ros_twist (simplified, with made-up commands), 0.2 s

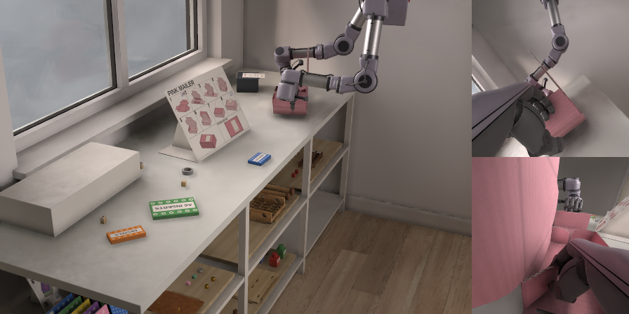R 358 -120 809, -53 11 -84, -1 99 13, 0, tips 5 42 121, 20 45 120, 5 58 125, -11 55 120, -30 54 110. L 354 143 878, 3 -55 -84, -5 84 -55, 38, tips 15 -14 124, 23 -71 124, 5 -65 122, -11 -40 66, -27 -38 60. Base. Camera -43 2796 1793, 22 -89 -41, -97 -24 1

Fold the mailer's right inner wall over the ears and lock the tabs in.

right_twist: {linear: {x: -0.003, y: 0.001, z: 0.003}, angular: {x: -0.03, y: 0.01, z: 0.01}}
right_gripper: {position: 0.000}
right_thumb: {thumb_x: 0.000, thumb_y: 0.000, thumb_z: 0.000}
right_index: {index_x: 0.000, index_y: 0.000, index_z: 0.000}
right_middle: {middle_x: 0.000, middle_y: 0.000, middle_z: 0.000}
right_ring: {ring_x: 0.000, ring_y: 0.000, ring_z: 0.000}
right_little: {little_x: 0.000, little_y: 0.000, little_z: 0.000}
left_twist: {linear: {x: 0.001, y: -0.084, z: -0.084}, angular: {x: 0.09, y: 0.02, z: 0.00}}
left_gripper: {position: 0.055}
left_thumb: {thumb_x: 0.000, thumb_y: -0.009, thumb_z: 0.000}
left_index: {index_x: -0.002, index_y: -0.007, index_z: 0.005}
left_middle: {middle_x: 0.000, middle_y: -0.018, middle_z: 0.002}
left_ring: {ring_x: 0.000, ring_y: 0.000, ring_z: 0.000}
left_little: {little_x: 0.000, little_y: 0.000, little_z: 0.000}
cmd_vel: {linear: {x: 0.000, y: 0.000}, angular: {z: 0.00}}
